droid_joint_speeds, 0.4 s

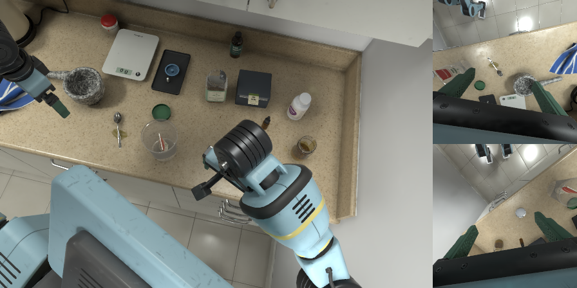R joints 131 4 -70 77 -74 114 -100, 433 18 329, 0 0 -100, 0 100 0, 110. L joints 37 116 7 103 121 -105 16, 323 494 319, 0 0 -100, 0 100 0, 110. Torso joints 453. Base. Camera 267 -27 962, 32 18 -93, 60 -80 5

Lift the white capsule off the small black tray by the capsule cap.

[0.00, 0.01, 0.00, 0.01, 0.00, 0.00, 0.00, 0.00, -0.01, 0.01, 0.01, 0.01, 0.01, 0.00, 0.01, 0.00, 0.000, -0.069, 0.128, -0.545]
